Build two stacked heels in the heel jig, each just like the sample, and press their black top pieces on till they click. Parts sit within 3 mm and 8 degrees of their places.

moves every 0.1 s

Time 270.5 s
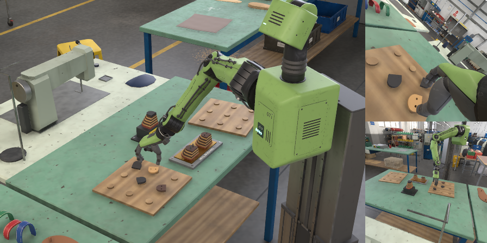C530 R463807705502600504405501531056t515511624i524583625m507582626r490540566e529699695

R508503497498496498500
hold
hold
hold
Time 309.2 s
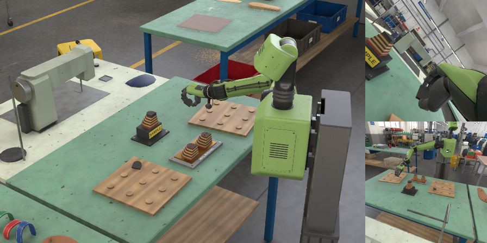C530 R502793806473583549419453535030t515524624i523569625m506568625r489543556e597737746

R482500454499468490500
R484499451498468490500
R486499448497468489500
R489499447496468489500
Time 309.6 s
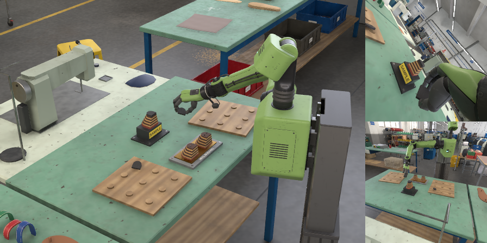C530 R495793785467589532406467493030t515524624i523569625m506568625r489543556e592722749

R493499445495469489500
R497499445495469488500
R502499445494469487500
R507499445492470486500
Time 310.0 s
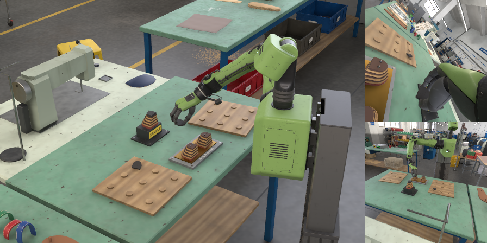C530 R494794760473596511414481452030t515524624i523569625m506568625r489543556e580708749

R513500445491471485500
R518502447491473485500
R520508455493478487500
R519512465496483489500
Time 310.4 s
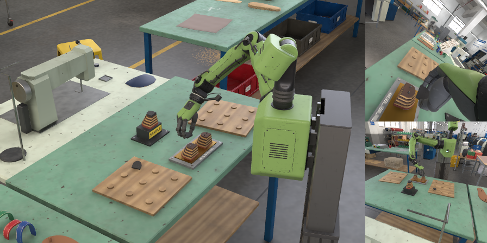C530 R501796737493600493436490424030t515524624i523569625m506568625r489543556e567700747

R512512480499491493500
R505509494501498498500
R501504500
R500501500501500500500
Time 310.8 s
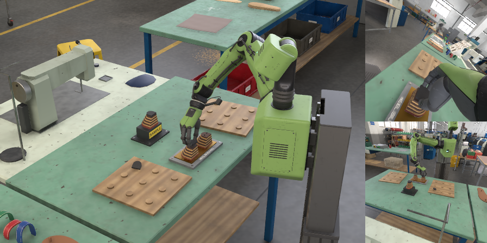C530 R505800732499600492441494419030t515524624i523569625m506568625r489543556e563699746

hold
hold
hold
hold
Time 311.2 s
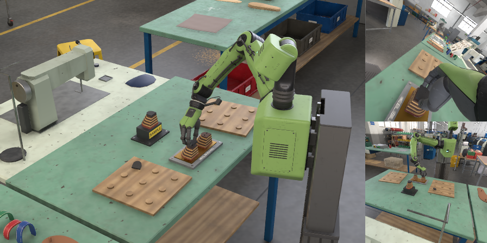C530 R505800732500600493441494419030t515523624i523569625m506568625r489543556e562699746

R501500500
R501501500
hold
hold
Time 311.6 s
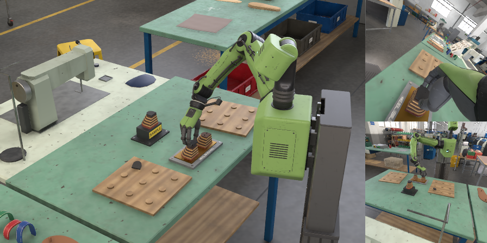C530 R505800732500600493441494419030t515523624i523569625m506568625r489543556e562699746

R500500500
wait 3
R500501499
R500502499501500501500
R500503499
R500503500501500500500
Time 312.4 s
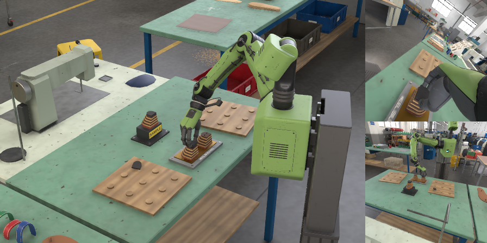C530 R505801732499600494442495419030t515523624i523569625m506568625r489543556e563700746

R500503500502500500500
R500503500
hold
hold
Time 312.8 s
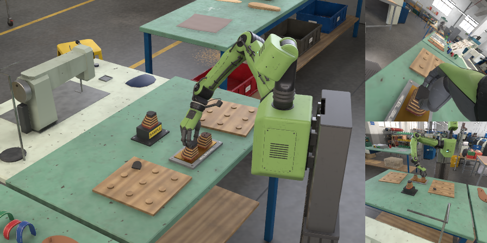C530 R505801732499600496442496419030t515523624i523569625m506568625r489543556e562700746

R500500500499500500500
R500498501498500500500
R500498501
R500498502
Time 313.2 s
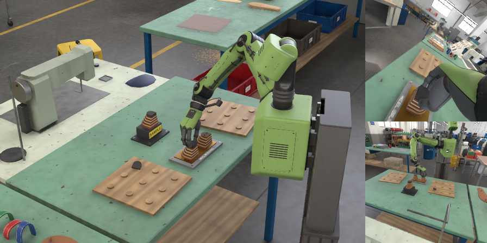C530 R505801732499600494442495419030t515523624i523569625m506568625r489543556e563700746

hold
R499499501501500500500
hold
hold
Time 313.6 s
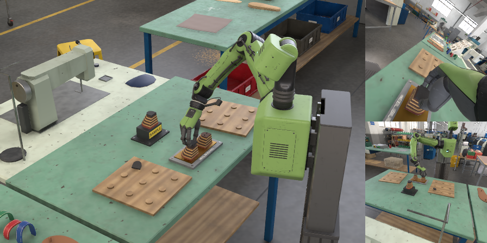C530 R505801733499600495442495419030t515523624i523569625m506568625r489543556e562699746

hold
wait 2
R501500498
R501500497499500499500
R501498498498500499500
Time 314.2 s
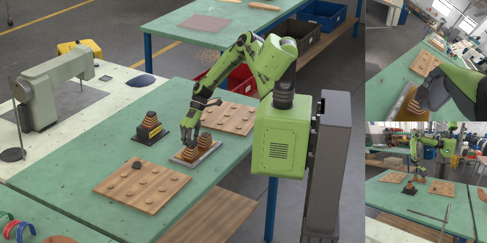C530 R505801732500600494442495419030t515523624i523569625m506568625r489543556e562699746

R500496500498500500500
hold
hold
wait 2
R500501500
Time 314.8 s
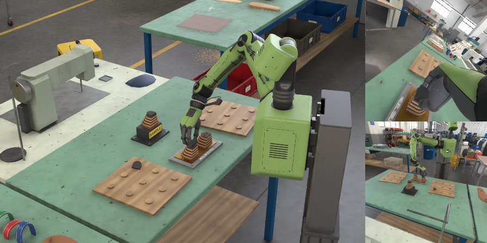C530 R505800732499600492442493419030t515523624i523569625m506568625r489543556e563700746

R500501500501500499500
R500501500
R499500500501500500500
hold
